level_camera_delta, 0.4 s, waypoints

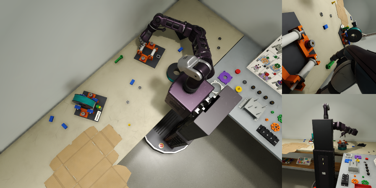R 2 1200 755, -41 89 18, -41 -1 -91, 56, tips 13 -7 104, 12 86 105, 5 37 62, -8 34 55, -18 33 50. Base. Camera 1305, -1 96 29, 100 1 0

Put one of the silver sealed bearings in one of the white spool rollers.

R493511414500469502472t501521487i501480487m500499501r500500500l500500500 B500500500
